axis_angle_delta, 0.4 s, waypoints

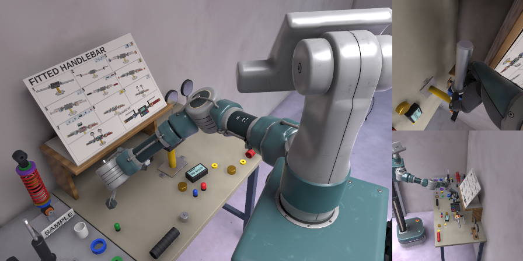R 618 -307 145, -23 -82 -52, 97 -17 -17, 20, tips 17 22 107, 17 71 108, 6 44 68, -10 42 60, -22 41 55. Base. Camera 45 302 924, 38 -68 -62, -88 -46 -3

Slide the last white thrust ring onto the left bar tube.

position: 0.0 -0.1 0.0; gripper: 1.9; thumb: 0.1 0.0 0.0; index: 0.0 -0.1 0.0; middle: 0.0 0.0 0.0; ring: 0.0 0.0 0.0; little: 0.0 0.0 0.0
base: 0.0 0.0 0.0
